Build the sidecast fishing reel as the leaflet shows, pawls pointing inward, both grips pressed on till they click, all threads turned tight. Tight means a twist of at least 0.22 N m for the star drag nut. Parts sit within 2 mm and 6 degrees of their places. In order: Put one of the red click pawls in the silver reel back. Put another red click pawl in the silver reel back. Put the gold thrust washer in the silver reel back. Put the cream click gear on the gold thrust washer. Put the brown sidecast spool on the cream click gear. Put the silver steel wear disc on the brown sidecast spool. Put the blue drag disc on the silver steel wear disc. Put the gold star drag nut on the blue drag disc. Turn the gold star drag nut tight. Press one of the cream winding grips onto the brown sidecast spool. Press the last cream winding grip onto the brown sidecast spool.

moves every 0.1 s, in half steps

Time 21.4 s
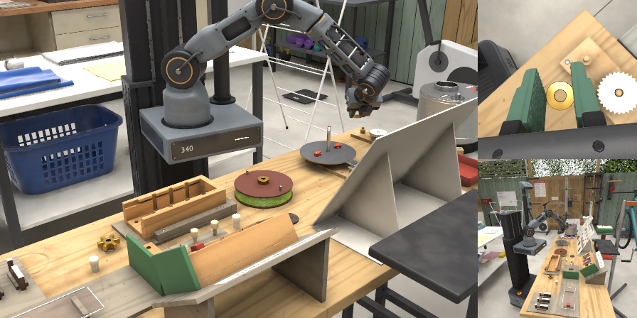C525 R586638633496571571600499506027e522551609

R430450401499514502500
R430456401499514502500
R430460401499514502500
R432468402502514501500
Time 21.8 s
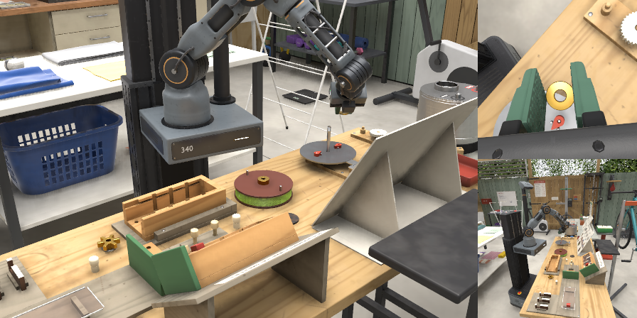C525 R572628612504571570600499495027e509539601

R436480410502512501500
R455500436499508502500
R473516461499506502500
R488516481
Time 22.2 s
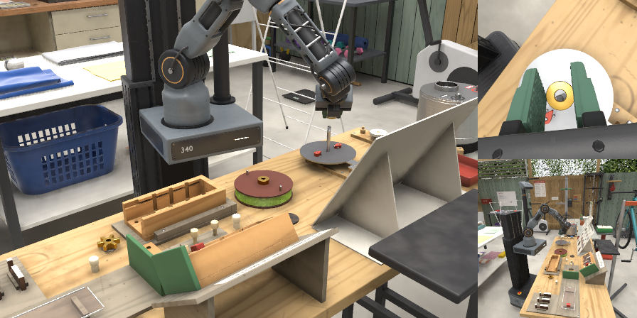C525 R562627598509571570599500488027e502536595

R495508492
hold
hold
R499508502
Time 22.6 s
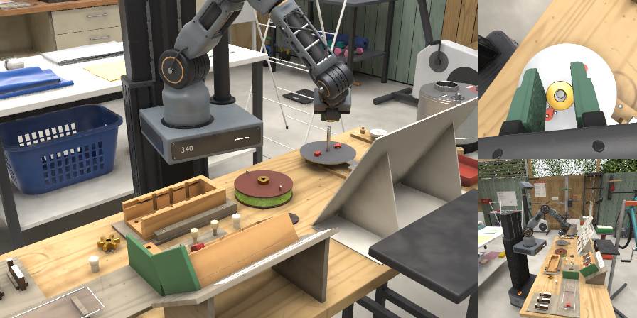C525 R561628597509571570599500488027e502537594

R496518502
R496522502
R497520501
R498518499
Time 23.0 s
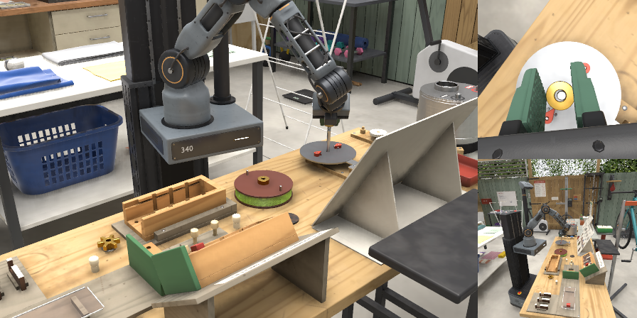C525 R561632597509571570599500488027e504538594

R500520500
R500530500
R500542500
R500554500
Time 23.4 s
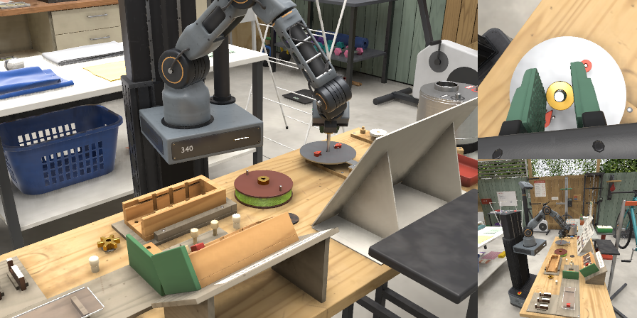C525 R561638597509571570599500488027e507541592

R500562500
R500556500
R500546500
R498526499
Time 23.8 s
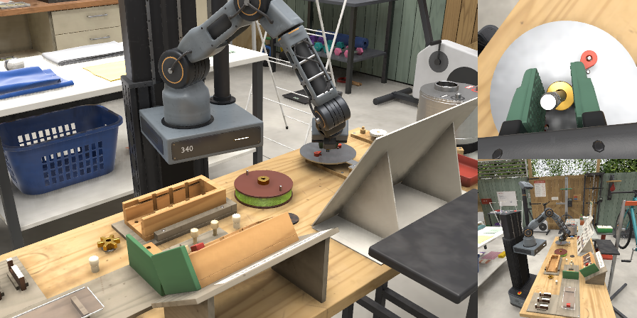C525 R561650597508570570599500488027e512548589

R498510499
hold
hold
R500502500500500500510
hold
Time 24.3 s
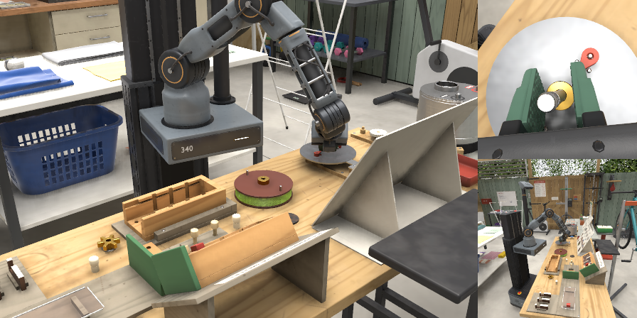C525 R561651597509570570599500488027e512549589

hold
hold
hold
hold
R497490501
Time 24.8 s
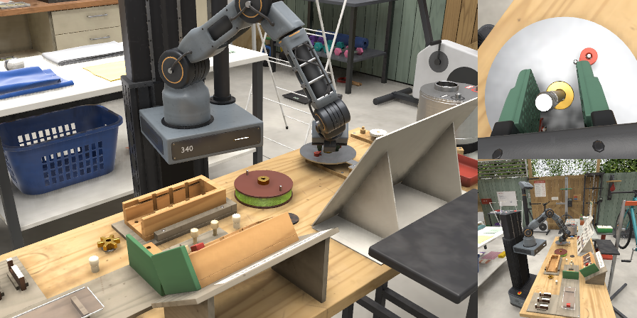C525 R561651597509570570599500488036e512549589

R497468501
R502434504
R509404508500498500500
R523392519500496500500
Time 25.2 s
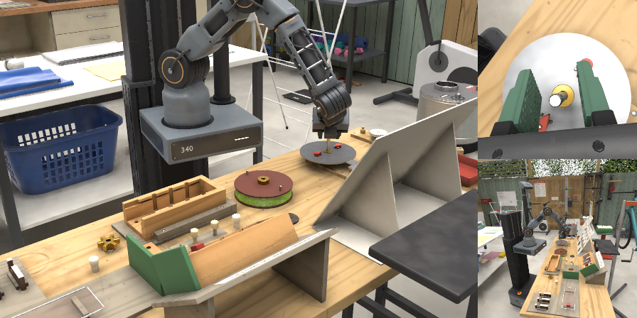C525 R561638598509571570599500488037e507542592

R541394536500492500500
R561422553500488500528
R582458569500486500500
R594494576502484501500
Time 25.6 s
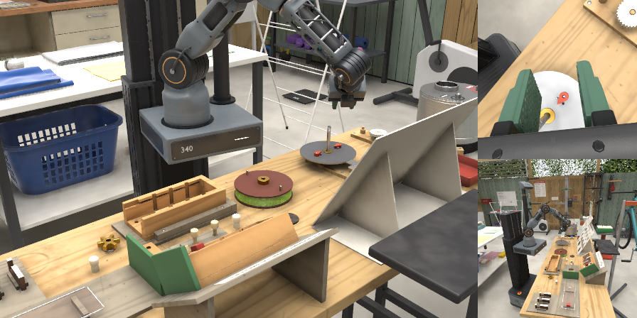C525 R574622608503571570600500495037e508539600

R596522580502484501500
R593538578501486498500
R591548577501486498500
R584558570501486498500
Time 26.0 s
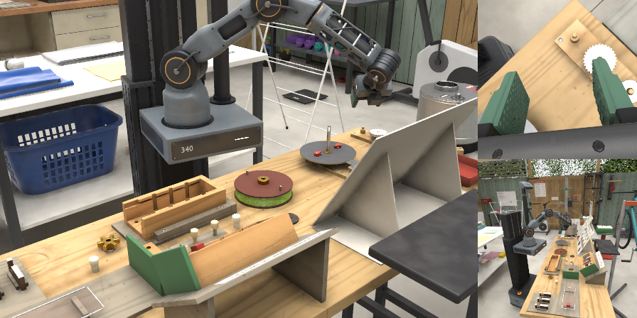C525 R593628624495571570600500507065e523553606

R573570561501488498500
R552570545501492498500
R529560525
R512540508
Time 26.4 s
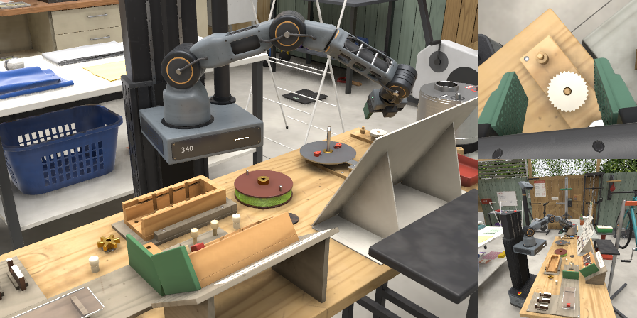C525 R605641634490571570599500514065e533572610

R504520500
R501506498500500500500
R500500500
hold
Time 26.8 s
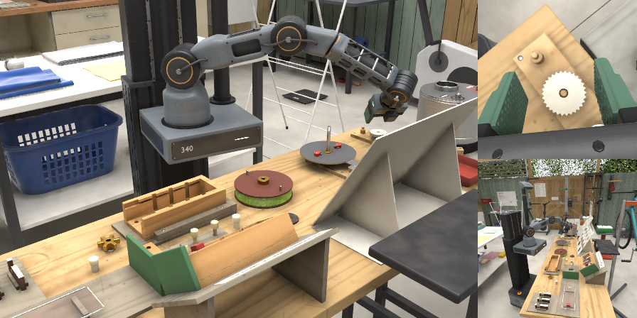C525 R605644634490571570599500514065e534574610

R500512500
R499534502
R499548502
R499546502500498500500
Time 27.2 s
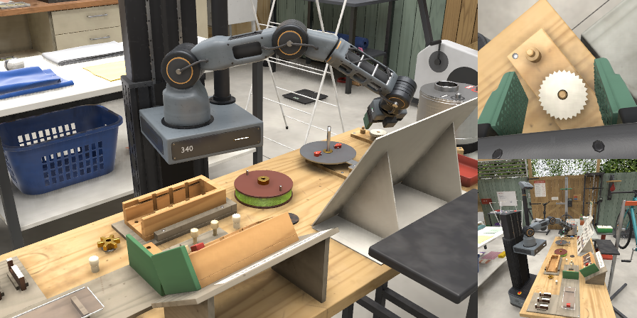C525 R605648635490571570599500514065e535578610

R500530500
hold
hold
hold
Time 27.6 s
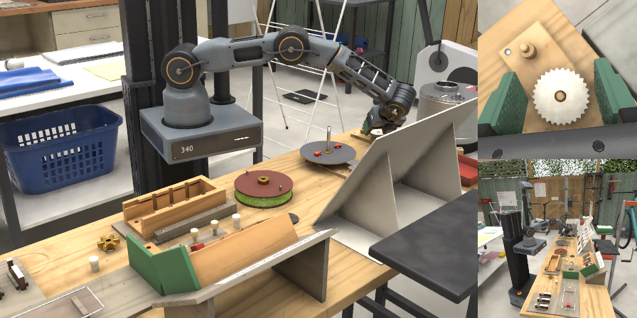C525 R605654635489571570599500515065e535581610

R500500500500500500460
R500500500500500500460
R498500499500500500460
hold
R500500500500500500460
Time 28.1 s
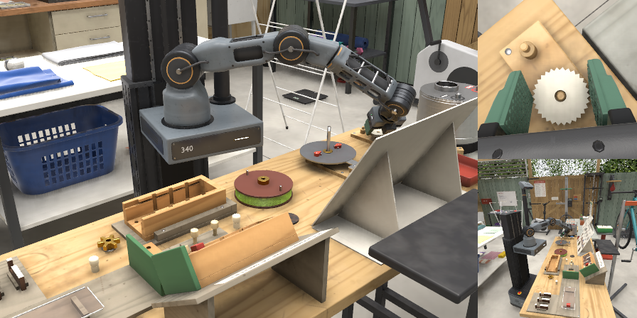C525 R605654635490571570599500515053e535580610

R500500500500500500490
R500500500500500500490
R500500500500500500490
hold
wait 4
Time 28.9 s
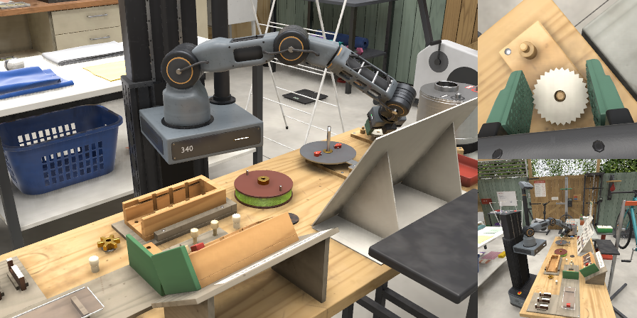C525 R605654635490571570599500515052e535581610

R498484499
R495464497500502500500
R480446483500504500500
R460440465500506500500
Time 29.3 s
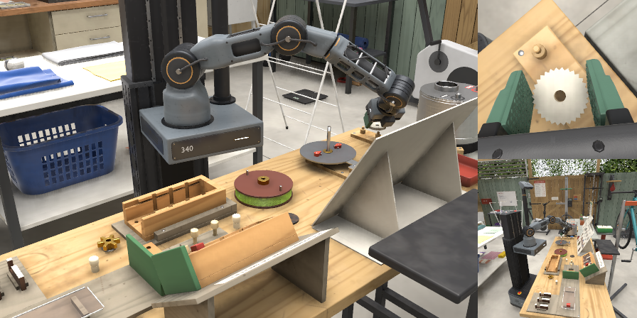C525 R602646632491571570599500512052e533574609

R439438447500510500500
R421440433500514500500
R413444428500514500500
R411450424499514502500
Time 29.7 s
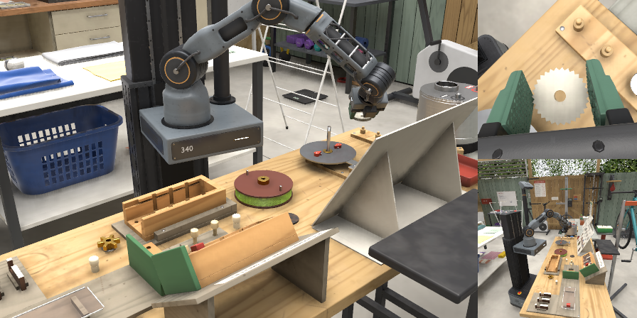C525 R586634619499571571600499502052e522552603

R409454423499514502500
R409460423499514502500
R412468425502514501500
R420482432502512501500
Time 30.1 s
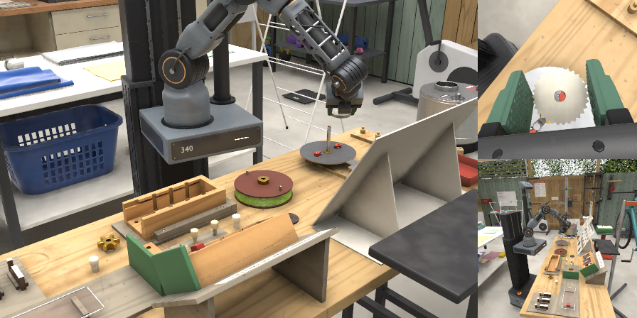C525 R568626603507571571600499491052e507539598

R441500451499510502500
R466516471
R485516486500502500500
hold
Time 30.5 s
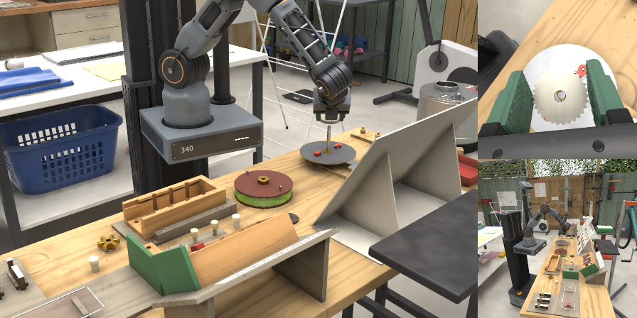C525 R561628597509571570599500487052e502536595

R498500499500500500500
hold
R500502500
R500510500
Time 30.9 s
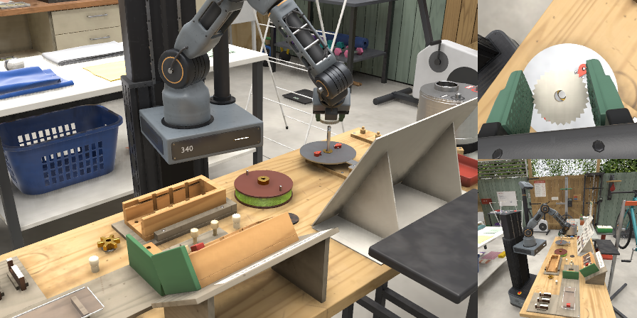C525 R561628597509571570599500488052e502536595

R500520500
R500522500
R500520500
R500518500
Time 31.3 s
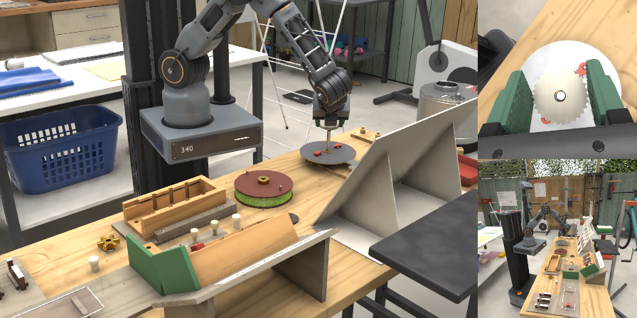C525 R561633597509571570599500488052e504538594

R500518500
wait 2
R500500500
hold
R500502500
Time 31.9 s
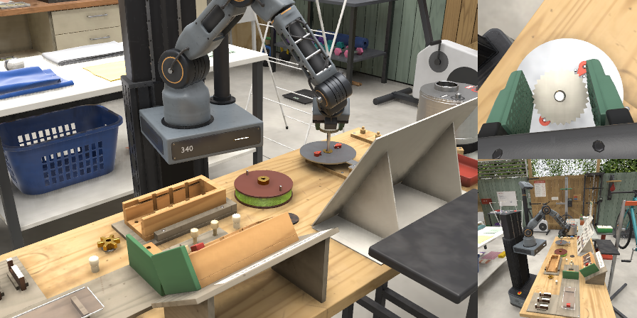C525 R561635597509571570599500488052e505539593

R500514500
R500532500
R500550500
R500560500
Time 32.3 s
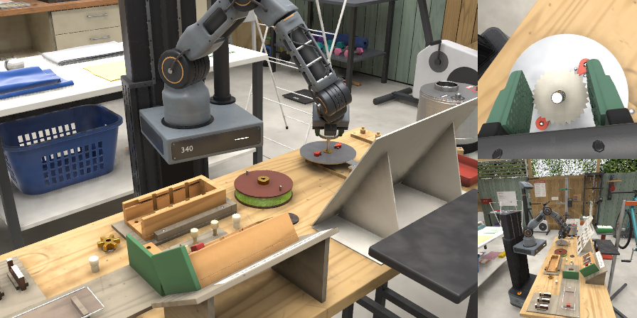C525 R561639597509571570599500488052e508543591

R500558500
R501550498
R498530499
hold
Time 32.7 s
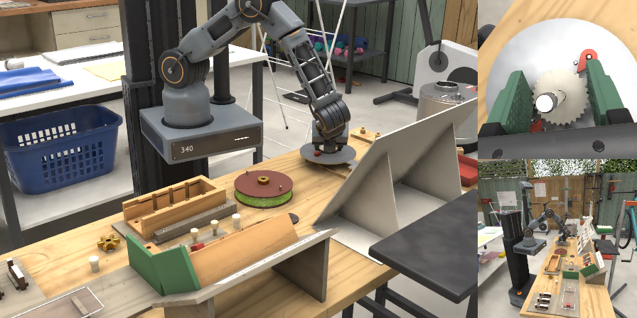C525 R561650597509570570599500488052e512548589

hold
R500506500500500500510
hold
hold
hold
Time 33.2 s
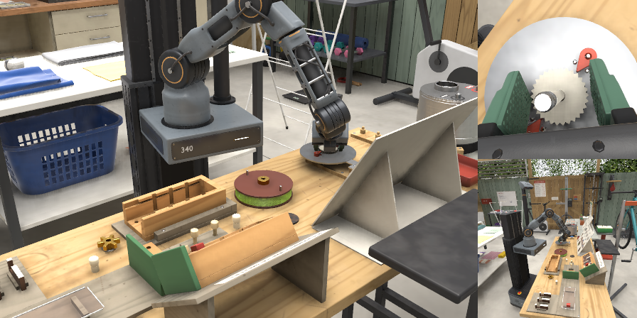C525 R561651597509570570599500488061e512549589

hold
hold
R496500502
R494482501
R496456500
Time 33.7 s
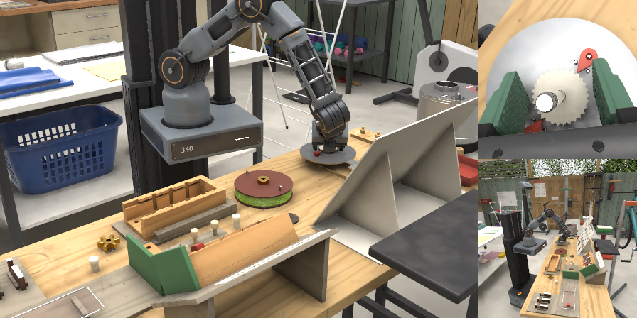C525 R561650597509570570599500488062e511548589

R494422494500506500500
R486402484500514500500
R468402465500532500500
R449418446500548500482
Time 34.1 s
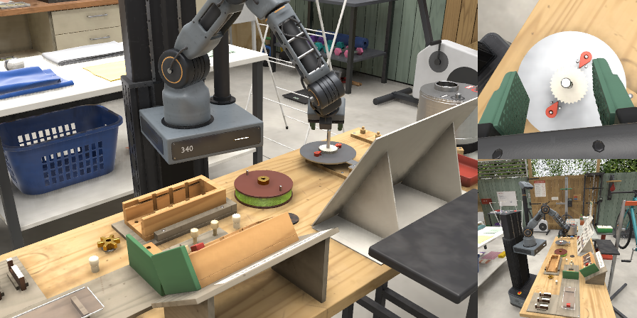C525 R558631594517571568597500476062e500536593

R439448433500560500500
R432476424500566500500
R429500422502568501500
R430510420502570501500
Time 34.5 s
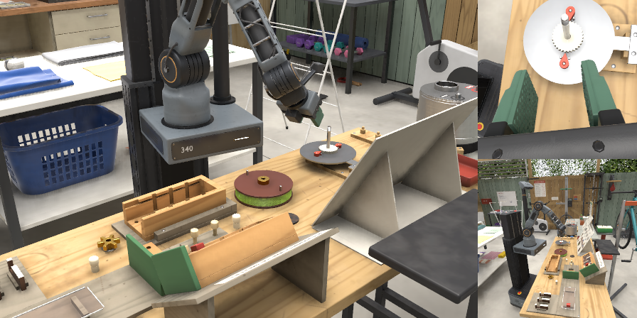C525 R544625579546571554576500435044e483527594

R427516418500570500500
R425518417500570500500
R427522418499568502500
R427528418499568502500
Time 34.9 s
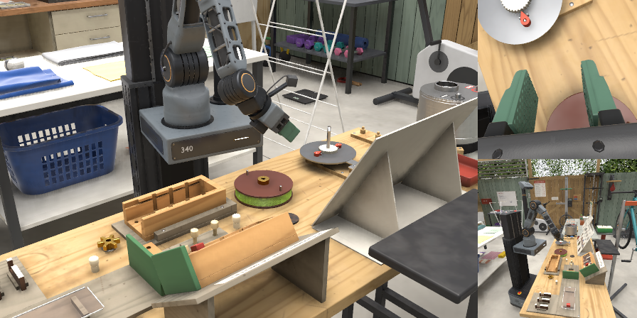C525 R530627564565570529540500408044e473524593

R429538422499564502500
R437548431500556500500
R460552455499538502500
R479546477499520502500
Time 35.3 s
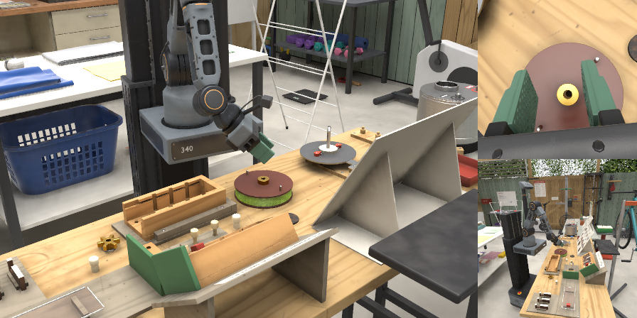C525 R516637548571570497496501400044e469527587

R494528491
hold
R500502500
hold
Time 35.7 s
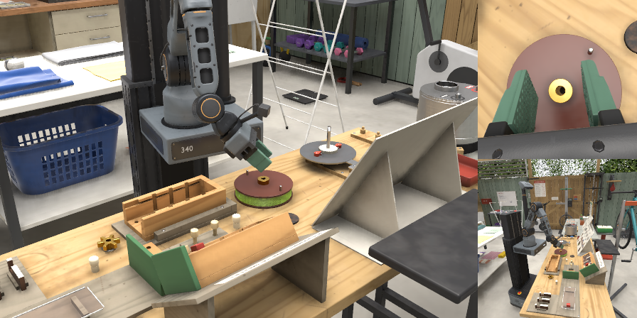C525 R515640547571571495493500400044e470528584

R502502501
R505516503
R507532504
R507536504
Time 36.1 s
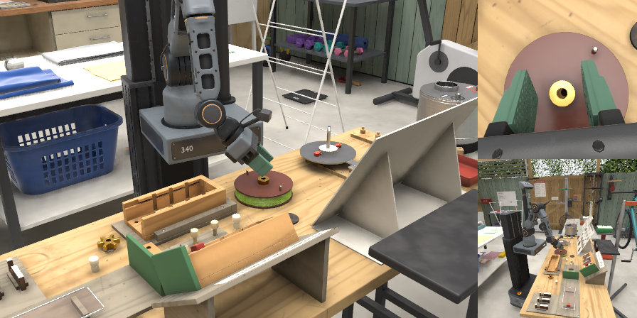C525 R516645548570571495493500400044e471530581

R503534502
R502530501
R500526500
R500514500
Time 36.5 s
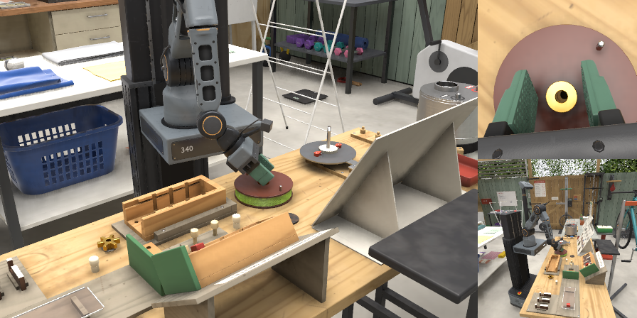C525 R517651548570571495493500400044e473534575

R500504500
hold
R500500500500500500460
R500500500500500500460
R500500500500500500460
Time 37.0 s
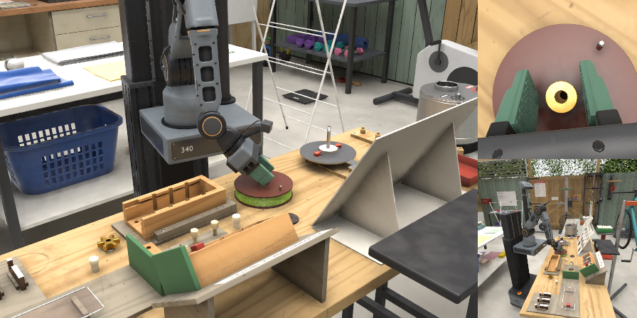C525 R517651548571571495493500400037e473535575

R500502500500500500460
hold
hold
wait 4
R502480504500498500500
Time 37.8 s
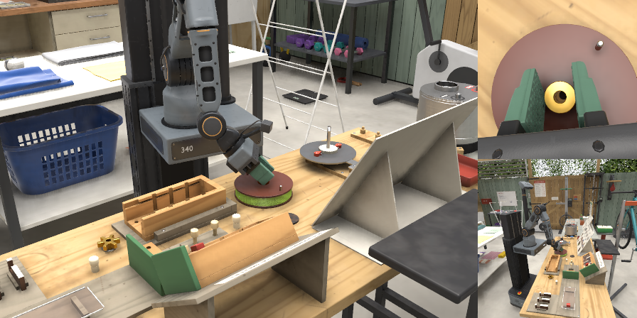C525 R517651548571571495493500400029e473535575

R508456510500492500500
R528432530500474500500
R548422552500456500500
R565420570498442499500
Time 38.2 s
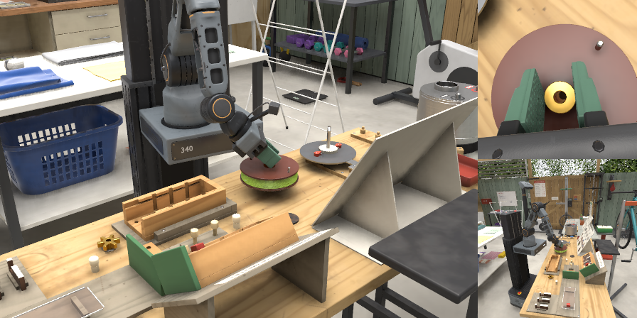C525 R522639554570571508510500401029e473528586

R573428579498434499500
R575434583500428500500
R577438584501426498500
R575442583501428498500
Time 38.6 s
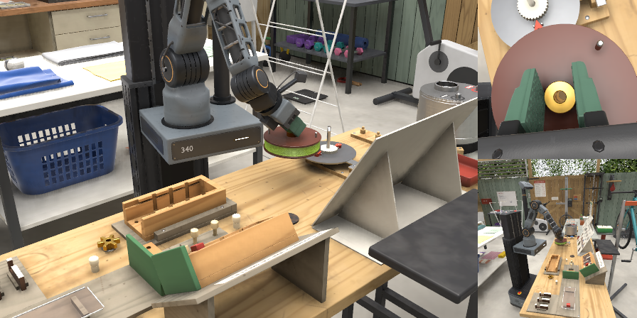C525 R537625571558571540557500418029e477525595

R573444582500428500500
R571446583500428500500
R570454580501428498500
R568472576503432499500
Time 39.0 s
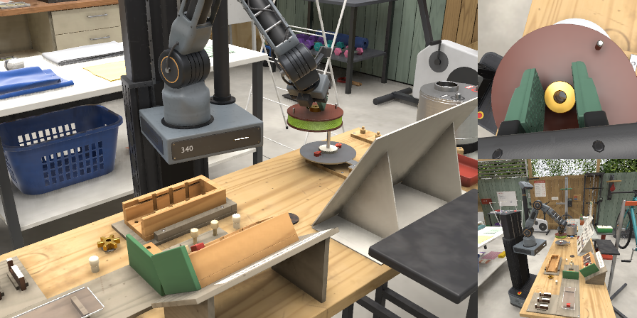C525 R552614588530571563590500457029e486526598

R560494566503440499500
R540516545501460498500
R519530522501480498500
R506522506
